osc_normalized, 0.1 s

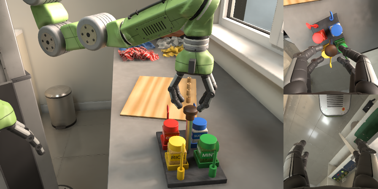R 383 -67 138, 0 0 -100, 0 100 0, 126, tips 18 -74 147, 18 74 147, -18 74 147, -18 -74 147. L 552 371 191, 0 0 -100, 87 50 0, 39, tips 18 27 147, 18 -28 147, -18 -27 147, -18 26 146. Base. Camera 900 -95 508, -68 57 -46, 65 76 -2

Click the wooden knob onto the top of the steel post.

[0.000, 0.000, 0.000, 0.000, 0.000, 0.000, -1.00, 0.000, 0.000, 0.000, 0.000, 0.000, 0.000, 0.000, 0.000, 0.000, 0.000, 0.000, 0.000, -0.044, 0.037, 0.031, 0.000, 0.000, 0.000, 0.34, -0.006, 0.024, 0.000, 0.000, -0.028, 0.000, 0.000, -0.026, -0.001, 0.000, 0.029, 0.000, 0.000, 0.000, 0.000]
